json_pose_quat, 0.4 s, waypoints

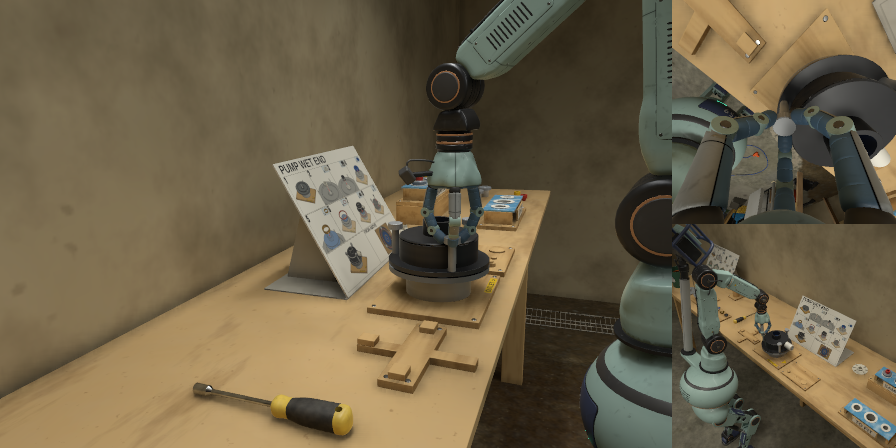R 270 -55 142, 1 0 -100, 27 -96 0, 20, tips 0 -17 145, 16 8 146, -16 11 145. Base. Camera 86 792 372, 42 -88 -23, -91 -42 -4
{"arm": {"position": [0.270, -0.055, 0.142], "rotation": [0.001, 0.990, 0.139, 0.004], "gripper": 0.020, "thumb": [0.000, -0.017, 0.145], "index": [0.016, 0.008, 0.146], "middle": [-0.016, 0.011, 0.145]}, "base": [0.000, 0.000, 0.000]}

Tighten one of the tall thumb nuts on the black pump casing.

{"arm": {"position": [0.270, -0.056, 0.152], "rotation": [0.001, 0.991, 0.132, 0.004], "gripper": 0.029, "thumb": [0.000, -0.023, 0.146], "index": [0.021, 0.010, 0.146], "middle": [-0.020, 0.013, 0.145]}}
